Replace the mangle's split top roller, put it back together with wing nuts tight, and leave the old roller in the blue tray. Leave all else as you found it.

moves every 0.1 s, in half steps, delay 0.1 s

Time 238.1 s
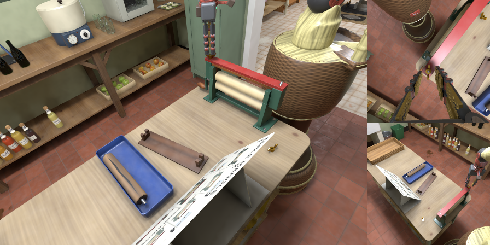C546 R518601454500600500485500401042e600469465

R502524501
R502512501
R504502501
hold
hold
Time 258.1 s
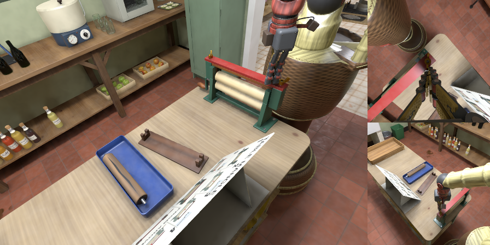C546 R563605395501600499502499400000e617467453

R590498521
R589498486
R557498450
R519498433
R470500435
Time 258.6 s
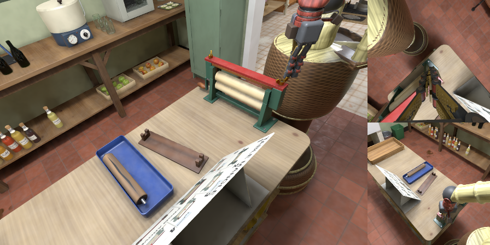C546 R582605397499600500502500400000e626465460

R434498452
R415498490
R416496528
R447496560
R489496575
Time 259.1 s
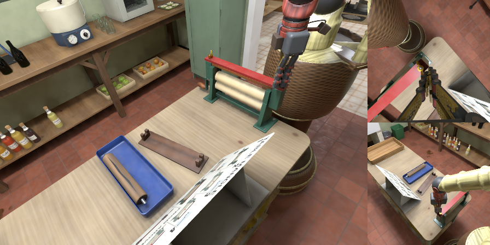C546 R566605389501600500502500400000e616468450

R540496567
R577496548
R592498509
R585498474
R547498444
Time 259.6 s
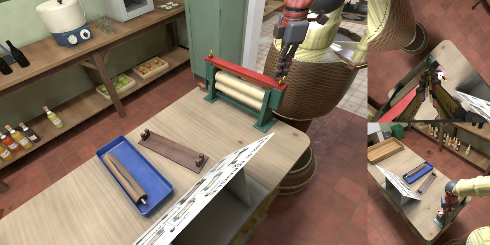C546 R576605401499600499502499400000e625466461

R505498430
R458500437
R425498459
R413496502
R423496539
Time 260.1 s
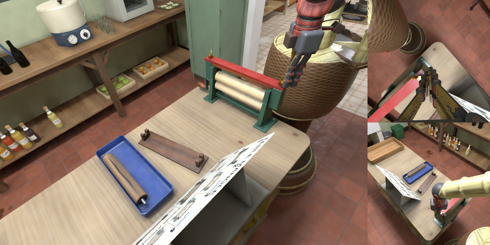C546 R574605386500600501502501400000e619467450

R460496567
R504496575
R552496563
R584498538
R592498498
